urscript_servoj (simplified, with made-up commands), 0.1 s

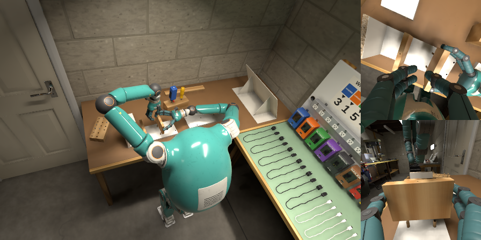R joints 62 59 -59 124 133 -15 20, 374 56 118, 2 99 -10, 100 -2 0, 125, tips 0 -75 144, 12 66 146, -12 68 148. L joints 144 65 -102 122 -59 75 5, 371 109 189, 0 0 -100, 31 -95 0, 15, tips 0 17 146, 12 -15 147, -12 -15 147. Torso joints 434. Base. Camera -438 450 1234, 53 -36 -77, -43 -89 12
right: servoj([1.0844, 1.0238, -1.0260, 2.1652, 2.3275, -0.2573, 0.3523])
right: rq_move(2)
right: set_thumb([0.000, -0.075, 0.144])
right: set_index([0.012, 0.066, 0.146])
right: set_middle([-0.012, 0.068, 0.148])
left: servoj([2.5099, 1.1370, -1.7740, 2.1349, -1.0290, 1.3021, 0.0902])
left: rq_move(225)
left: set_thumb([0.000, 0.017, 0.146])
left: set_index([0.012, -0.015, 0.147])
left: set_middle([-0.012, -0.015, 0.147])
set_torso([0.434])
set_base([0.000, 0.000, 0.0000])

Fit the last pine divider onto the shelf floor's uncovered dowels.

right: servoj([1.0604, 1.0139, -1.0172, 2.1621, 2.3234, -0.2532, 0.3380])
right: rq_move(33)
right: set_thumb([0.000, -0.051, 0.151])
right: set_index([0.012, 0.038, 0.149])
right: set_middle([-0.012, 0.055, 0.152])
left: servoj([2.5107, 1.1373, -1.7734, 2.1380, -1.0287, 1.3016, 0.0932])
